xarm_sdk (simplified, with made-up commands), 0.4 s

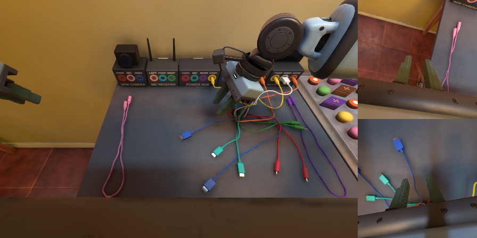R 473 -121 96, -5 34 -94, 99 15 0, 34. L 419 348 186, 35 0 -94, 1 -100 0, 25. Base. Head 0 55. Camera 193 0 429, 57 0 -82, 0 -100 0
right.set_servo_cartesian([473.1, -120.8, 95.9, 179.9, -20.0, 98.5])
right.set_gripper_position(261)
left.set_servo_cartesian([418.6, 348.0, 186.1, 179.7, -20.4, 0.7])
left.set_gripper_position(195)
base.move(0.0, 0.0, 0.0)
head.move(0.1, 55.2)

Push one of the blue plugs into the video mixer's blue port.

right.set_servo_cartesian([436.3, -51.7, 73.8, 179.8, -20.3, 117.0])
left.set_servo_cartesian([418.5, 348.0, 186.1, 179.7, -20.5, 0.7])
base.move(0.2, 0.0, 0.0)
head.move(0.0, 55.2)
